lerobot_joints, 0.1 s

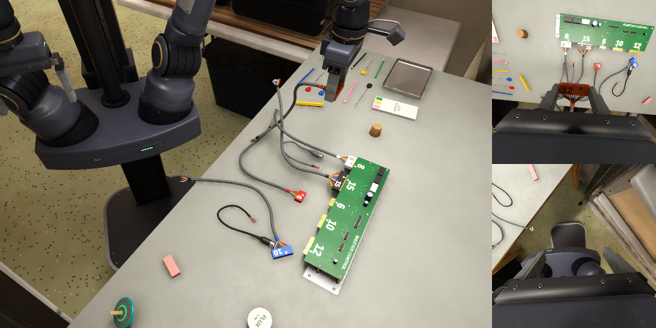R joints -56 4 -16 99 -14 91 41, 307 -94 334, 0 0 -100, 0 -100 0, 110. L joints 11 12 -23 74 -13 84 8, 387 501 280, 0 1 -100, 66 -75 -1, 55. Torso joints 528. Camera 911 113 739, -62 21 -76, 32 95 0
{"right_j1.pos": -56.2, "right_j2.pos": 3.6, "right_j3.pos": -16.3, "right_j4.pos": 98.7, "right_j5.pos": -14.2, "right_j6.pos": 91.1, "right_j7.pos": 41.3, "right_grip.pos": 100, "left_j1.pos": 11.2, "left_j2.pos": 11.7, "left_j3.pos": -23.2, "left_j4.pos": 73.9, "left_j5.pos": -12.6, "left_j6.pos": 84.1, "left_j7.pos": 8.2, "left_grip.pos": 50, "t1.pos": 528.1}

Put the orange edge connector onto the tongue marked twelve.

{"right_j1.pos": -56.1, "right_j2.pos": 3.6, "right_j3.pos": -16.3, "right_j4.pos": 98.7, "right_j5.pos": -14.2, "right_j6.pos": 91.1, "right_j7.pos": 41.2, "right_grip.pos": 100, "left_j1.pos": 7.3, "left_j2.pos": 15.3, "left_j3.pos": -21.1, "left_j4.pos": 70.7, "left_j5.pos": -12.4, "left_j6.pos": 86.0, "left_j7.pos": 13.7, "left_grip.pos": 41, "t1.pos": 528.2}
